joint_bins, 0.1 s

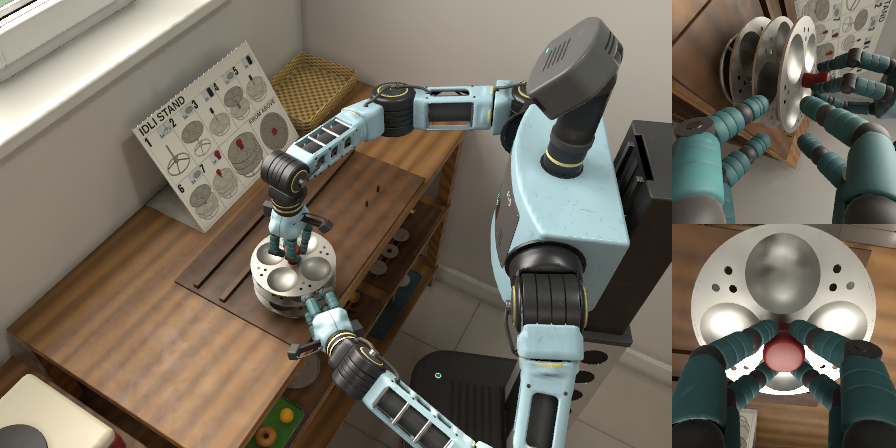R joints 83 4 -79 66 -100 96 165, 519 23 156, 0 0 -100, 24 97 0, 8, tips 19 -12 130, 19 12 130, -19 11 131, -19 -11 130. L joints -10 51 -2 127 -91 46 -42, 445 146 151, 47 -78 -41, 21 -35 91, 24, tips 18 20 131, 19 -20 131, -19 -20 131, -19 20 131. Torso joints 685. Base. Camera 304 780 1127, 11 -65 -75, -99 -16 0

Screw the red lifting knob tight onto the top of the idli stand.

128 128 128 128 128 128 128 0 128 123 130 128 133 131 128 134 131 128 122 131 128 128 128 128 128 128 128 54 128 128 128 128 128 128 128 128 128 128 128 128 128 128 128 128
